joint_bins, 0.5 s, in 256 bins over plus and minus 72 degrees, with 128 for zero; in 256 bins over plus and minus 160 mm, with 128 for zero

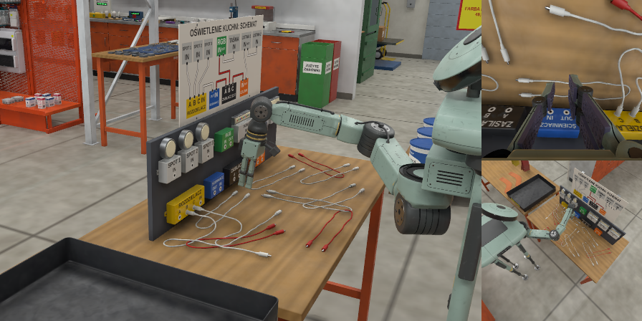R joints 64 102 -81 83 99 -92 17, 790 -195 103, 15 2 -99, -7 100 1, 22. Torso joints 577. Base. Camera 118 1287 729, 40 -86 -32, -90 -44 3

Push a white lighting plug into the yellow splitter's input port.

142 123 125 120 125 129 101 47 128 128 128 128
